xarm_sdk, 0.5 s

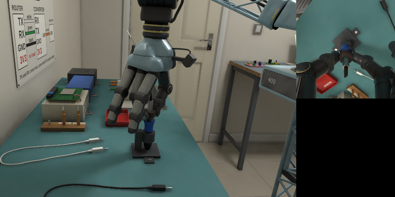R 594 68 966, 0 0 -100, 76 65 0, 20, tips 0 -23 175, 30 95 176, 0 21 177, -30 99 175. Camera 717 628 1186, -19 -93 -31, -98 18 6
arm.set_servo_cartesian([593.8, 67.9, 966.3, 179.8, 0.0, 130.7])
arm.set_gripper_position(114)
arm.move_thumb(0.0, -22.7, 175.2)
arm.move_index(30.3, 94.5, 176.0)
arm.move_middle(0.0, 21.0, 177.2)
arm.move_ring(-30.3, 99.0, 175.0)

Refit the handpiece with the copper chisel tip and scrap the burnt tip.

arm.set_servo_cartesian([594.0, 68.0, 966.0, 180.1, 0.1, 147.4])
arm.set_gripper_position(138)
arm.move_thumb(0.0, -25.6, 175.6)
arm.move_index(30.3, 94.6, 175.9)
arm.move_middle(0.0, 23.0, 176.7)
arm.move_ring(-30.3, 98.9, 175.1)
